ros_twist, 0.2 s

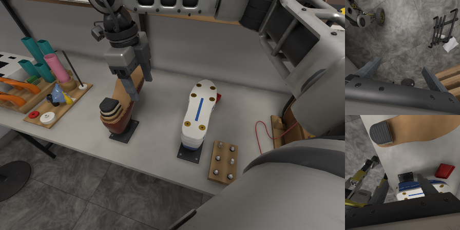R 431 -142 1032, -12 -10 -99, 65 -76 0, 75. L 199 538 918, 0 0 -100, 0 100 0, 110. Base. Head -32 50. Camera 105 -40 1309, 54 -33 -77, -52 -85 0

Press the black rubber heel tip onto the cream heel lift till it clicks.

finished: true
